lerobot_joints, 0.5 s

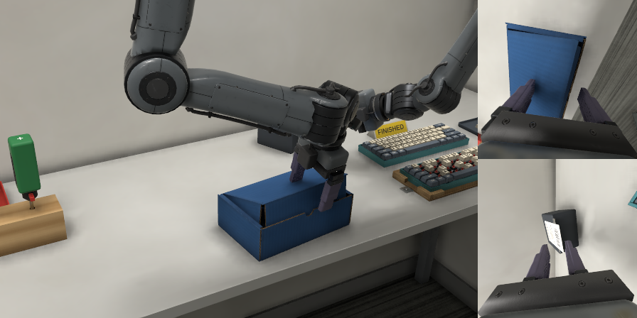R joints -9 49 -69 81 44 9 -41, 317 -293 907, 85 31 -42, -40 -15 -91, 32. L joints 11 15 -115 96 54 -80 152, 67 -12 908, 22 0 -97, -97 0 -22, 85. Torso joints 691. Base. Camera -701 687 1518, 73 -50 -47, -56 -83 1
{"right_j1.pos": -8.8, "right_j2.pos": 49.1, "right_j3.pos": -68.8, "right_j4.pos": 80.9, "right_j5.pos": 44.3, "right_j6.pos": 9.3, "right_j7.pos": -41.3, "right_grip.pos": 34, "left_j1.pos": 10.9, "left_j2.pos": 14.7, "left_j3.pos": -115.5, "left_j4.pos": 96.5, "left_j5.pos": 53.6, "left_j6.pos": -79.9, "left_j7.pos": 151.5, "left_grip.pos": 90, "t1.pos": 691.5, "forward.pos": 0.0, "left.pos": 0.0, "turn_left.pos": 0.0}

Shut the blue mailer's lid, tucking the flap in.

{"right_j1.pos": -8.8, "right_j2.pos": 49.2, "right_j3.pos": -68.8, "right_j4.pos": 81.0, "right_j5.pos": 44.3, "right_j6.pos": 9.3, "right_j7.pos": -41.3, "right_grip.pos": 34, "left_j1.pos": -6.9, "left_j2.pos": 18.0, "left_j3.pos": -86.1, "left_j4.pos": 96.8, "left_j5.pos": 31.9, "left_j6.pos": -76.3, "left_j7.pos": 145.0, "left_grip.pos": 100, "t1.pos": 691.0, "forward.pos": -0.1, "left.pos": 0.0, "turn_left.pos": 0.0}
